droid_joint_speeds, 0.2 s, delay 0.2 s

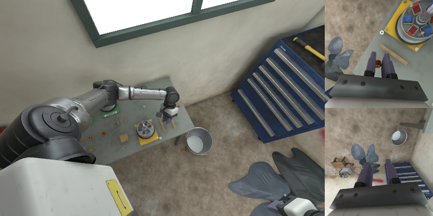R joints 98 56 -105 129 -92 80 -98, 400 -230 429, 0 0 -100, 16 99 1, 35. L joints 23 41 -48 83 77 -86 31, 384 262 111, -40 -37 -84, -19 93 -32, 17. Torso joints 573. Base. Head 54 65. Camera 195 49 900, 25 34 -91, 81 -58 0

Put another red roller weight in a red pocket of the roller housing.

[0.00, 0.00, 0.00, 0.00, 0.00, 0.00, 0.00, 0.63, -0.19, 0.13, 0.20, 0.07, 0.41, -0.06, 0.46, 0.84, 0.000, 0.000, 0.000, 0.00, 0.00, 0.00]
